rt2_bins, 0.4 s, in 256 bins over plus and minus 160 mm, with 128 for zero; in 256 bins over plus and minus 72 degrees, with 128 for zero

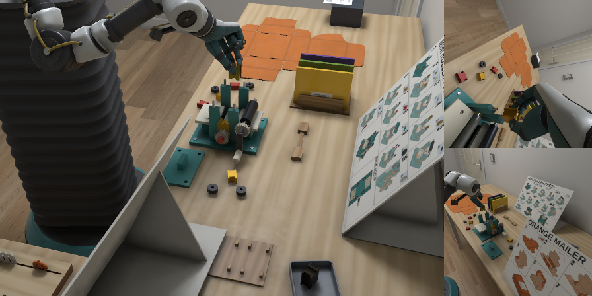R 531 -293 164, 48 -14 -86, 27 96 -1, 14, tips 16 31 124, 24 60 125, 6 60 126, -10 42 57, -22 41 51. Base. Camera 522 -1341 720, -2 79 -61, 100 1 -1

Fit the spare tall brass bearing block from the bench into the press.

0 127 127 117 128 128 129 255 128 128 128 128 128 128 128 128 128 128 129 127 128 128 128 128 128 128
